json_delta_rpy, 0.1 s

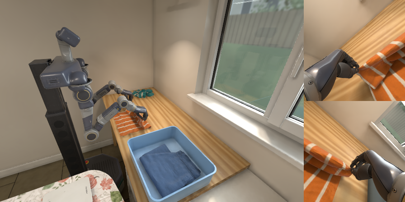R 451 -194 914, 16 1 -99, 99 4 16, 0, tips 17 45 122, 23 57 125, 4 52 123, -13 51 122, -27 52 109. L 445 117 913, 16 -1 -99, -99 5 -16, 0, tips 17 -42 124, 23 -52 126, 3 -45 124, -13 -47 122, -27 -49 109. Base. Camera 139 -1055 1542, 37 81 -46, 91 -41 0

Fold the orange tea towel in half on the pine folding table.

{"right": {"position": {"x": -10.1, "y": -0.9, "z": -7.3}, "rotation": {"roll": -0.1, "pitch": -0.8, "yaw": 0.0}}, "left": {"position": {"x": -10.6, "y": -0.7, "z": -7.2}, "rotation": {"roll": -0.1, "pitch": -0.7, "yaw": 0.0}}}
